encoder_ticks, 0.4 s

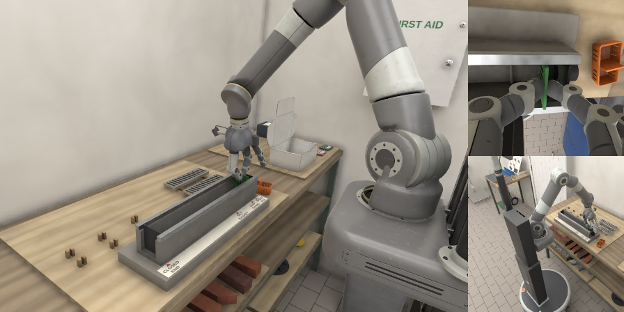R joints 33 25 22 118 -44 48 91, 511 -161 135, -1 -18 -98, -3 -98 18, 0, tips 0 -13 175, 30 98 175, 0 8 178, -30 100 175. Torso joints 828. Base. Camera 76 672 542, 46 -82 -35, -86 -51 7
2421,2338,2301,3388,1552,2593,3082,0,0,-13,175,30,98,175,0,8,178,-30,100,175,828,0,0,2048

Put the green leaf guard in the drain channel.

2421,2336,2301,3389,1553,2593,3082,3,0,-16,175,30,98,176,0,12,178,-30,100,175,828,0,0,2048
